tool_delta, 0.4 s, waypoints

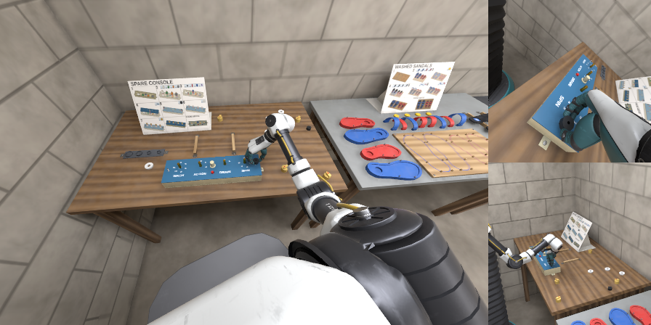R 56 616 487, 0 100 0, -99 0 -17, 22, tips 15 27 124, 24 63 126, 6 65 125, -10 42 56, -22 42 51. Base. Head -25 52. Camera 704, 0 79 61, 100 0 0

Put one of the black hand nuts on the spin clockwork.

R500501510500500500485t501513497i499493498m500494498r500500500l500500500 B500500500 E501500
